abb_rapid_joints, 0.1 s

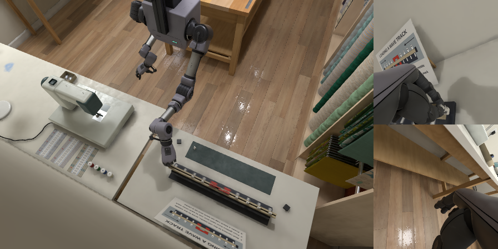R joints -53 5 134 150 72 -135, 105 -269 798, -30 -14 -94, 75 -65 -14, 96, tips 15 -12 123, 26 105 124, 5 106 125, -16 106 122, -40 102 103. L joints 38 1 64 -28 -66 39, 693 357 981, 11 11 -99, -80 -58 -16, 0, tips 14 -39 124, 21 -51 126, 5 -44 63, -12 -42 55, -28 -40 51. Torso joints 521. Base. Camera 953 710 2207, -38 -28 -88, -51 86 -5
T_ROB_R: MoveAbsJ [-52.9,4.9,133.9,150.0,71.7,-134.6], vmax, fine, tool0;
T_ROB_R: g_MoveTo 96.0;
T_ROB_R: Set_thumb [15.0,-12.1,123.1];
T_ROB_R: Set_index [25.9,105.5,124.4];
T_ROB_R: Set_middle [5.0,106.3,125.3];
T_ROB_R: Set_ring [-16.1,106.2,121.7];
T_ROB_R: Set_little [-39.7,102.0,103.2];
T_ROB_L: MoveAbsJ [38.3,1.1,64.0,-27.6,-65.7,38.5], vmax, fine, tool0;
T_ROB_L: g_MoveTo 0.0;
T_ROB_L: Set_thumb [14.1,-38.9,124.2];
T_ROB_L: Set_index [20.8,-51.4,125.8];
T_ROB_L: Set_middle [5.0,-44.4,63.0];
T_ROB_L: Set_ring [-11.7,-42.4,55.5];
T_ROB_L: Set_little [-27.6,-39.7,50.8];
Set_torso [521.1];
Set_base [0.0,0.0,0.0];

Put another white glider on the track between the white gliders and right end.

T_ROB_R: Set_thumb [15.0,-12.0,123.1];
T_ROB_R: Set_index [25.9,105.4,124.4];
T_ROB_R: Set_ring [-16.1,106.2,121.8];
T_ROB_L: MoveAbsJ [38.2,2.2,64.1,-26.5,-65.3,38.0], vmax, fine, tool0;
T_ROB_L: g_MoveTo 0.2;
T_ROB_L: Set_thumb [16.8,-49.1,121.0];
T_ROB_L: Set_index [19.9,-40.6,121.2];
T_ROB_L: Set_middle [5.0,-44.4,62.9];
T_ROB_L: Set_ring [-11.6,-42.5,55.4];
T_ROB_L: Set_little [-27.4,-39.7,50.7];
Set_base [0.0,0.3,0.0];
